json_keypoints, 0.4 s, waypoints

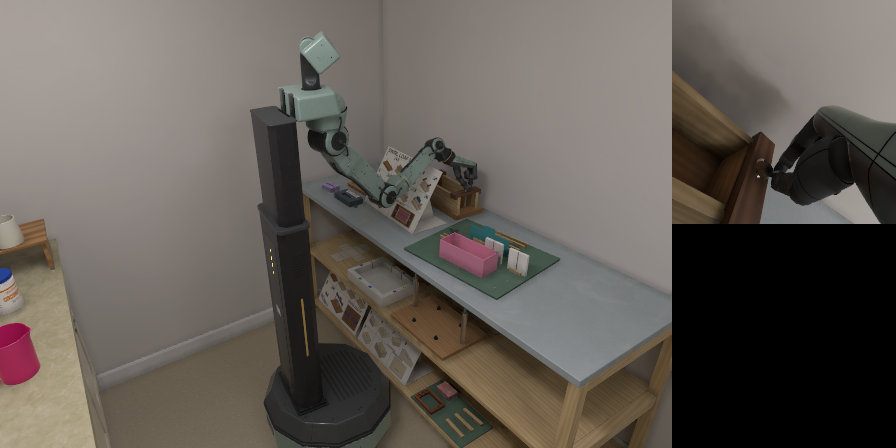R 801 96 150, 14 -29 -95, 98 -9 17, 0, tips 20 49 148, 23 65 150, 8 54 76, -13 52 68. Base. Camera -575 -1562 1080, 35 81 -47, 91 -42 -5
{"arm": {"points": [785.0, 130.1, 264.0, 791.5, 96.4, 148.6, 811.2, 94.6, 151.9], "thumb": [20.3, 48.6, 148.2], "index": [23.3, 65.3, 150.3], "middle": [8.1, 53.8, 76.1], "ring": [-13.5, 51.6, 67.6]}, "base": [0.0, 0.0, 0.000]}

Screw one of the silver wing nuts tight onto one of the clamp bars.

{"arm": {"points": [785.7, 130.3, 257.3, 791.9, 96.5, 141.9, 811.5, 94.5, 145.3], "thumb": [22.8, 62.7, 143.1], "index": [24.5, 51.6, 145.0], "middle": [8.1, 53.8, 76.0], "ring": [-13.5, 51.7, 67.6]}}
